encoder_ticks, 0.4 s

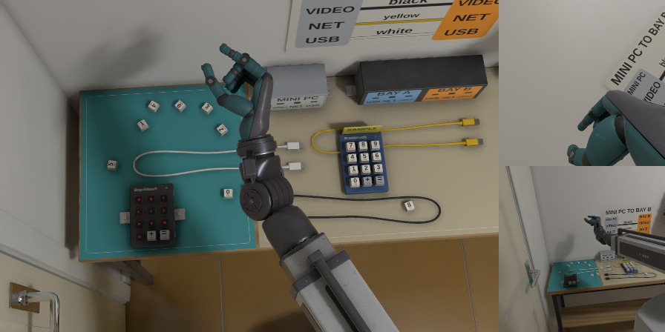R joints -12 87 21 45 28 40, 754 112 402, 85 49 20, 46 -87 21, 10, tips 15 27 122, 15 68 123, 6 36 87, -9 32 78, -18 32 71. Torso joints 653. Base. Camera 322 224 1340, 26 -10 -96, -34 -94 1
1907,3037,21,2559,2362,2503,10,15,27,122,15,68,123,6,36,87,-9,32,78,-18,32,71,653,0,0,2048

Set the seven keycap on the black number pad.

1904,3014,12,2367,2184,2685,10,15,27,122,15,68,123,6,36,87,-9,32,78,-17,32,70,653,0,0,2048
